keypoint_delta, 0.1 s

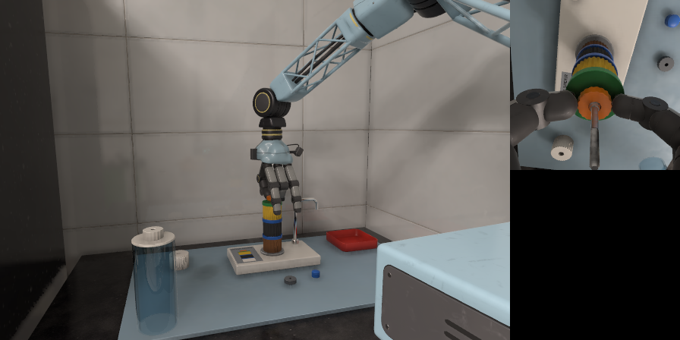R 48 216 957, 0 100 0, 38 0 -93, 30, tips 0 -28 157, 30 94 176, 0 25 160, -30 94 176. Camera 415, 0 13 99, 100 1 0

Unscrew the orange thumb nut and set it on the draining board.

R500500500521500511479500489t500495499i500500500m500502500r500500500
